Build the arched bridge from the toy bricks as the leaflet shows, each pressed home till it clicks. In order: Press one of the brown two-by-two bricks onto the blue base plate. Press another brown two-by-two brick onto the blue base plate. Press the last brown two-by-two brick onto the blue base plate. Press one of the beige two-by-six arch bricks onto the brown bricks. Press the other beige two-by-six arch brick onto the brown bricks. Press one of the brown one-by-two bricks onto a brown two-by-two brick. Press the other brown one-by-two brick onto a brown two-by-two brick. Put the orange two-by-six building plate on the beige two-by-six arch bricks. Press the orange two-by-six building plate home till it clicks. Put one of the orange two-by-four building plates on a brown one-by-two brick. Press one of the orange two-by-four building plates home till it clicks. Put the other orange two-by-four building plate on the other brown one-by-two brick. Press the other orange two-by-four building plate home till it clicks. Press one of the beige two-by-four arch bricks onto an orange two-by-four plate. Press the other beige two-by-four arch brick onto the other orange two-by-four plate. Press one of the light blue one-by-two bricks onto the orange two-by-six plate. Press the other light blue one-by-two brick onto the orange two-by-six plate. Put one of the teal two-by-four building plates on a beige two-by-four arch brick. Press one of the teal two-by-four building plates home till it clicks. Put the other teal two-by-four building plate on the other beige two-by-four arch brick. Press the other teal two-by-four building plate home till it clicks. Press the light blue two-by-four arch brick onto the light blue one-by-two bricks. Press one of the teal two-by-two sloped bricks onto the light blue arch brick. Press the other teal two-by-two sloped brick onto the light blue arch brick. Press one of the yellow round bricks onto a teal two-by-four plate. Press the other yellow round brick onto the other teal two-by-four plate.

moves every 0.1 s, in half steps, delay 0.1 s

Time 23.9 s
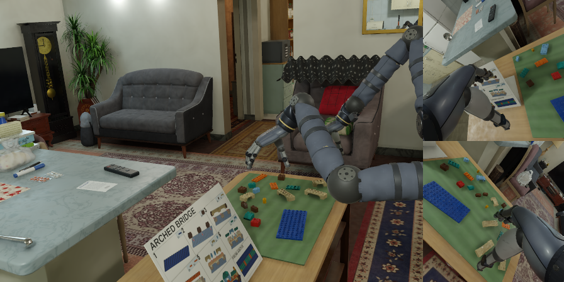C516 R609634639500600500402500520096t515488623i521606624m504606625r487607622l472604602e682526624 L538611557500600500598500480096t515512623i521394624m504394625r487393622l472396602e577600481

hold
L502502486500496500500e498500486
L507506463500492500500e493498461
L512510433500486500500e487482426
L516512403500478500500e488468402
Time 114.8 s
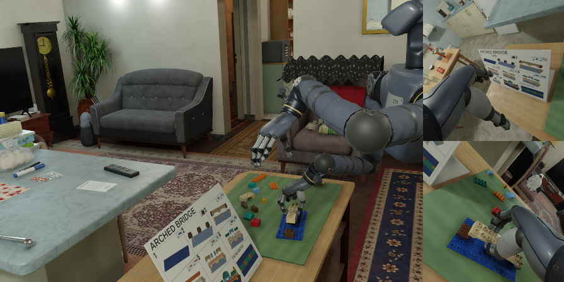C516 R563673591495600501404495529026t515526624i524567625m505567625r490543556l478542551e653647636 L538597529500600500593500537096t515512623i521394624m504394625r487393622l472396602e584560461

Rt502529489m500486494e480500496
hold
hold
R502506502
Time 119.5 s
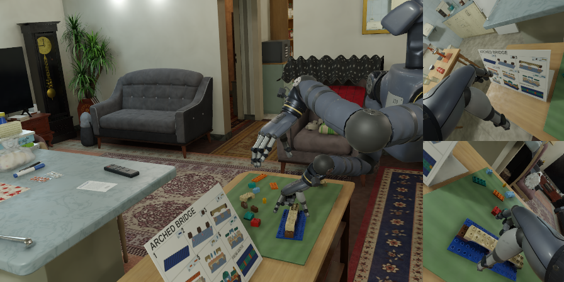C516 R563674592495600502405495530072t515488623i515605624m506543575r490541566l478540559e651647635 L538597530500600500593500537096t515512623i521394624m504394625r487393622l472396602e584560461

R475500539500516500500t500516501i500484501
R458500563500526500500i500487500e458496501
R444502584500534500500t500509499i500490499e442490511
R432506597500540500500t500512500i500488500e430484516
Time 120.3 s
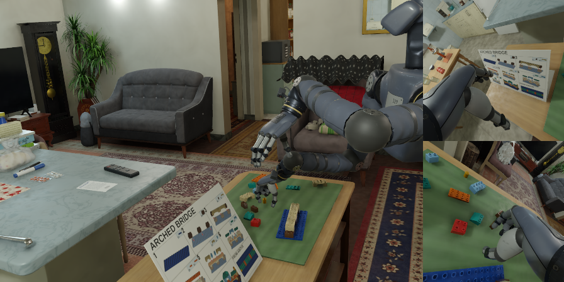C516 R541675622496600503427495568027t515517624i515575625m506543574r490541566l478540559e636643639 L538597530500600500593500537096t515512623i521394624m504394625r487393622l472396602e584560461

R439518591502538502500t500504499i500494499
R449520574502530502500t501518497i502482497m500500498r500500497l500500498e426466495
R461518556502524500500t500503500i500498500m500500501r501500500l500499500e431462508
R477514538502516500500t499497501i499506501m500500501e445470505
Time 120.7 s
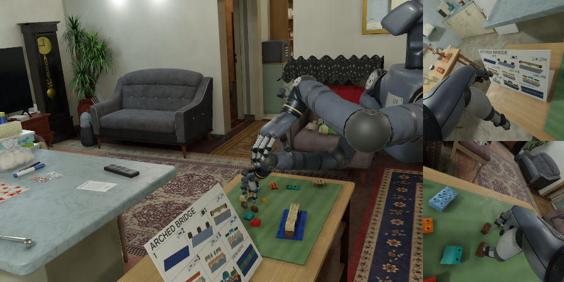C516 R527680642498600504449495586018t515523623i516568624m506543573r490540566l479540559e623638638 L538597530500600500593500537096t515512623i521394624m504394625r487393622l472396602e585560461

R489512523500508502500
R497506510500504502500l500500501
Rt500499500
hold
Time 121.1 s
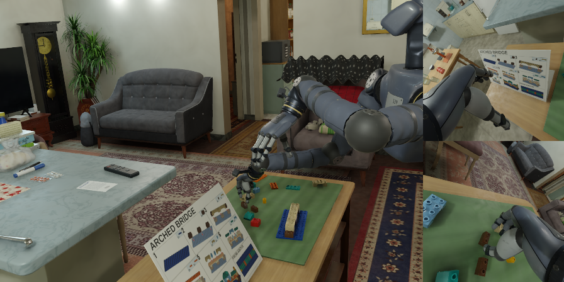C516 R523682647498600505456495590024t515520624i515574625m506543574r491540566l479539559e618635640 L538597530500600500593500537096t515512623i521394624m504394625r487393622l472396602e585560461

R504502500
R504504500
R504510500
R504518500
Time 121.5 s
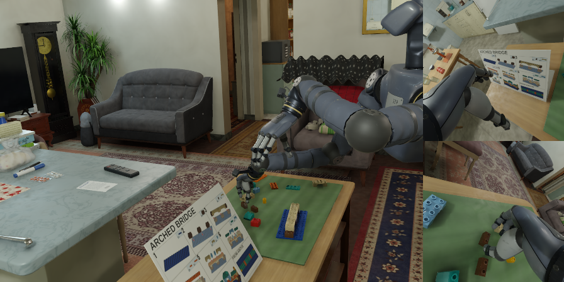C516 R523682647498600505456495590024t515520624i515574625m506543574r491540566l478539560e618635640 L538597530500600500593500537096t515512623i521394624m504394625r487393622l472396602e585560461

R504526500500502500500
R504526500
R504516500
hold
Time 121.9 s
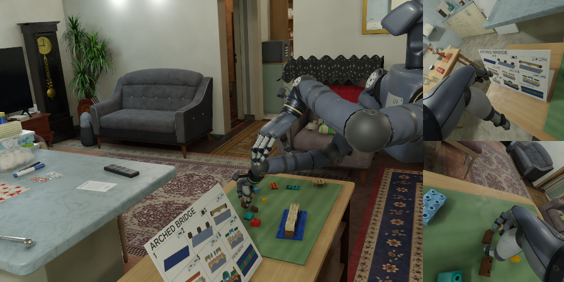C516 R523687647498600505457495590024t515520624i515574625m506543574r491540566l478539560e618636639 L538597530500600500593500537096t515512623i521394624m504394625r487393622l472396602e585560461

hold
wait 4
R504498500
hold
hold
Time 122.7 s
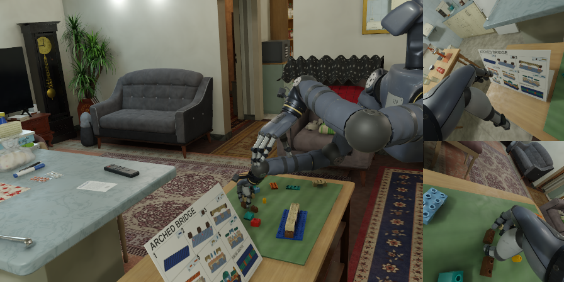C516 R523687647498600505457495590024t515520624i515574625m506543574r491540566l478539560e618636639 L538597530500600500593500537096t515512623i521394624m504394625r487393622l472396602e585560461

hold
R502504502t500505500i500495500
R502508502
R504506500t500505500
Rt500504500i500495500
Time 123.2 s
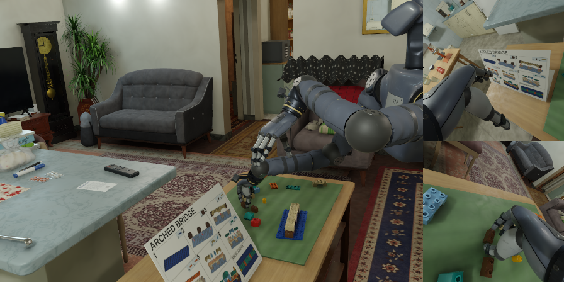C516 R523688647498600505457495590019t515524624i515571625m506543574r491540566l478539560e618636639 L538597530500600500593500537096t515512623i521394624m504394625r487393622l472396602e585560461

Rt500504500
Rt500501500i500499500
Rt501508498i501492498m500500499r499500499l501500499
Rt501516495i502484495m500500497r499500497l501500497
Rt502521493i503479493
Rt502520494i503480494m500500497r500500497l501500497
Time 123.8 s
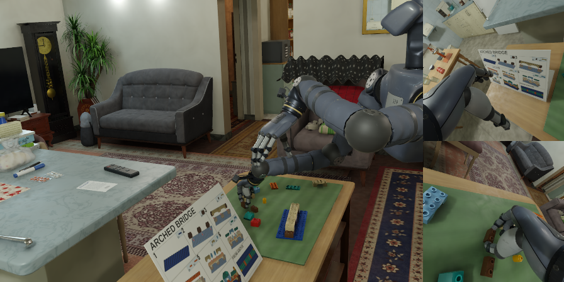C516 R523688647498600505457495590014t515527624i515568625m506543572r490540564l479539558e618636639 L538597530500600500593500537096t515512623i521394624m504394625r487393622l472396602e585560461

R502498500t502521494i503480494m500500497r500500497l501501497
R502488500m500500497
R506476499500498500500m500500497r500500497l500500498
R525468493500490500500m500500497r500501497l500500498
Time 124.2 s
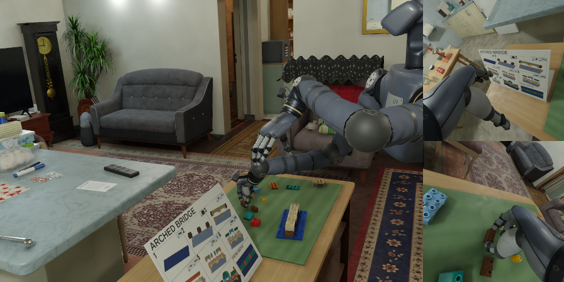C516 R523686647498600505457495590013t515527624i516568625m506543568r490540561l479540555e618636639 L538597530500600500593500537096t515512623i521394624m504394625r487393622l472396602e585560461

R548464486500480500500
R577464477500466500500m500500497r500501497l500501498e561516542
R601466468500454500500e586514557
R617472462500448500500e599506564
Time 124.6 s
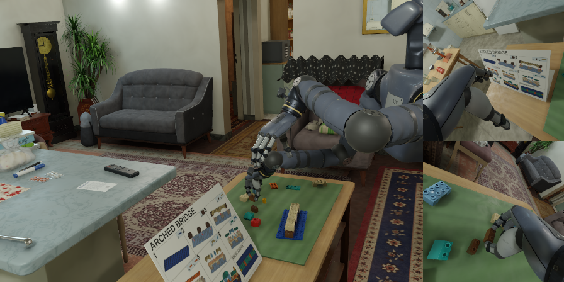C516 R535678643497600505440494580013t515527624i516568625m506544565r490541558l479540552e629639645 L538597530500600500593500537096t515512623i521394624m504394625r487393622l472396602e585560461

R624478456500444500500m500501498r500501499l500501499e601492566
R620486458500446500500e593480566
R609492463498450500500
R592502469498458498500m500501500r499501499l500501500
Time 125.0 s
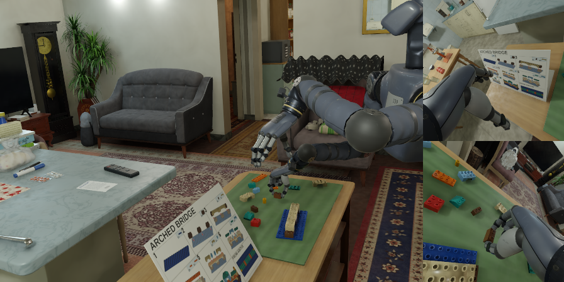C516 R561673634494600503414494550014t515527624i516568625m506544563r490542556l478541551e654638661 L538597530500600500593500537096t515512623i521394624m504394625r487393622l472396602e584560461

R571510476500468498500
R548512486500478500500
R529512491498488500500
hold
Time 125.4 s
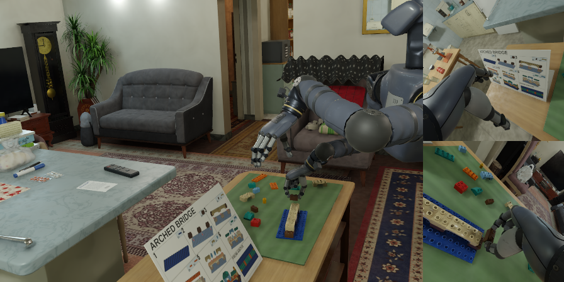C516 R574675629494600502405494530014t515527624i516568625m506545563r489543556l478542551e668631670 L538597530500600500593500537096t515512623i521394624m504394625r487393622l472396602e585560461

R506506501500498500500
hold
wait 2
R502500500
R502502500500502500500
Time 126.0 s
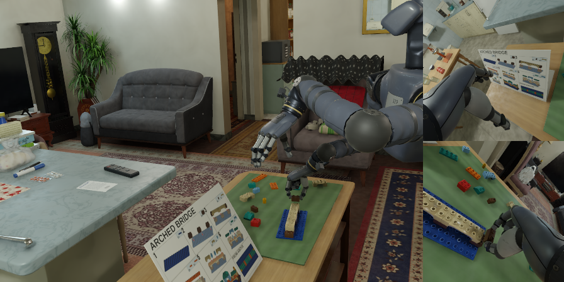C516 R575675629494600502404494529014t515527624i516568625m506545563r489543556l478542551e669630670 L538597530500600500593500537096t515512623i521394624m504394625r487393622l472396602e584560461

R502508502498502500500
R502514502498502500500
R504520500
R504522498
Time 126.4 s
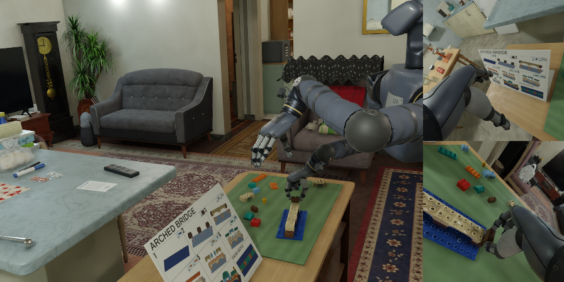C516 R575677629495600501405495530014t515527624i516568625m506545563r489543556l478542551e669631670 L538597530500600500593500537096t515512623i521394624m504394625r487393622l472396602e585560461

R502520500
R502516498
R502514500
R504514500
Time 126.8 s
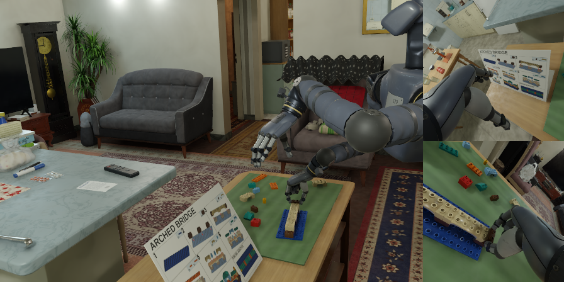C516 R575681628495600501405495530014t515527624i516568625m506545563r489543556l478542551e670632668 L538597530500600500593500537096t515512623i521394624m504394625r487393622l472396602e584560461

R504516500
R504520500
hold
hold
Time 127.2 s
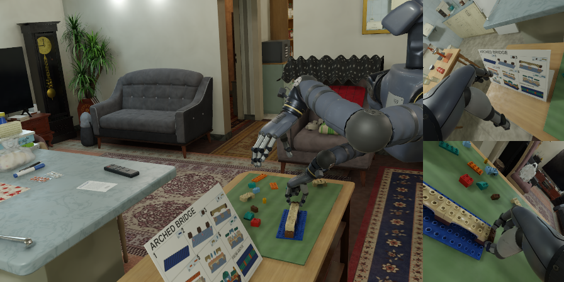C516 R575682628494600501405494530014t515527624i515568625m506545563r489543556l478542551e670632668 L538597529500600500593500537096t515512623i521394624m504394625r487393622l472396602e584560461

R504506500t503515496i502484496
R504504500t501505499i501495499
Rt500499500i500501500
R504502500t500498500i500502500
Rt500497500i500503500
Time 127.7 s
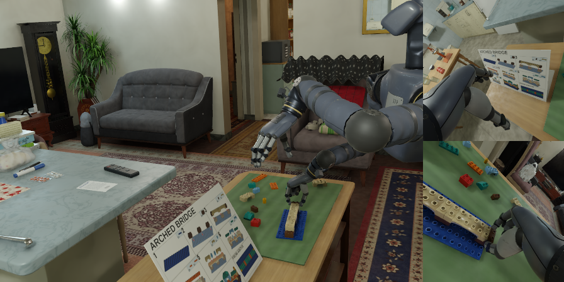C516 R575682628495600501405494530017t515526624i515570625m506545563r489543556l478542551e670632668 L538597530500600500593500537096t515512623i521394624m504394625r487393622l472396602e584560461

R502498502t500496500i500503500e478502501
R502484502t500488500i500511500m500499505r500500503l501498503e475500505
R498470502500502500500i500509500m500500506r500499504l500499503e472504501
R479466506500512500500i500506500m500500506r501498507l500499504e458518485
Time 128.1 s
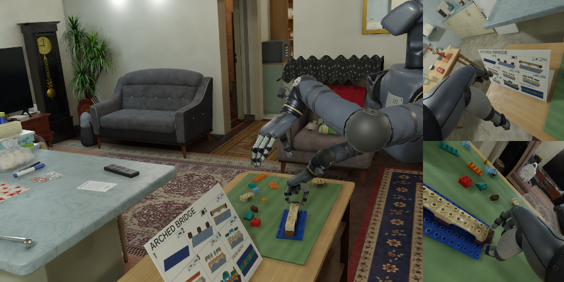C516 R575680628495600501405495530028t515518624i515578625m506544566r489542558l478541552e670631669 L538597530500600500593500537096t515512623i521394624m504394625r487393622l472396602e584560461

R455470509500524500500m500500506r500499504l500499502e436532464
R422478515500538500500m500499505r500501503l501498504e405544436
R395488522502550500500m500499504r500500502l501499504e377546417
R385502522500556500500r500500502e364534407
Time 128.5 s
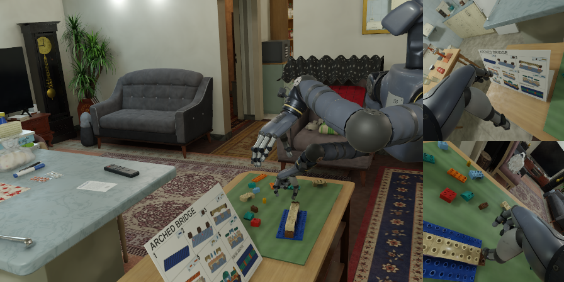C516 R561674631495600502414495551034t515513624i515581625m506544573r490542563l478539557e660637662 L538597530500600500593500537096t515512623i521394624m504394625r487393622l472396602e584560461

R387514521500556500500e364514409
R405524517502546500500r500500501
R428530514502536500500r500499501l500500501
R456532511500524500500
